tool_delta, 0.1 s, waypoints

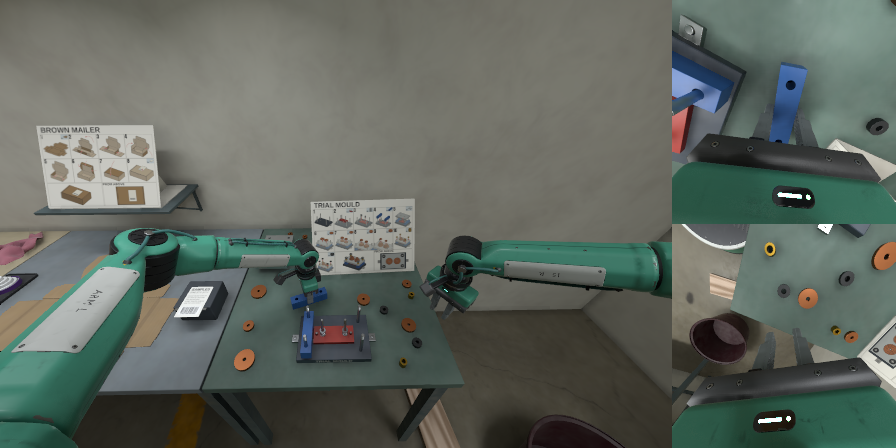R 288 562 361, 1 100 0, -59 0 81, 26. L -99 687 498, -1 100 0, -35 0 94, 30. Base. Camera 719, 0 59 81, 100 0 0

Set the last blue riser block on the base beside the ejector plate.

R500500500500500499500 L501500440499500501490 B500500501
